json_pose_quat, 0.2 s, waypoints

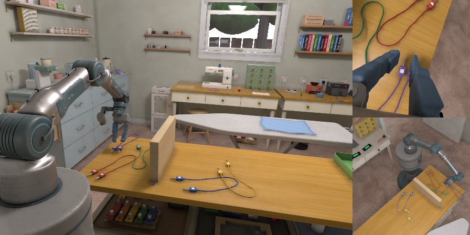R 578 -253 849, -47 15 -87, 31 95 0, 28. Base. Camera -684 -257 1382, 92 -24 -30, -24 -97 4
{"arm": {"position": [0.578, -0.253, 0.849], "rotation": [0.254, -0.152, -0.954, -0.041], "gripper": 0.028}, "base": [0.000, 0.000, 0.000]}

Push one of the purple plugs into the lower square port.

{"arm": {"position": [0.568, -0.251, 0.833]}}
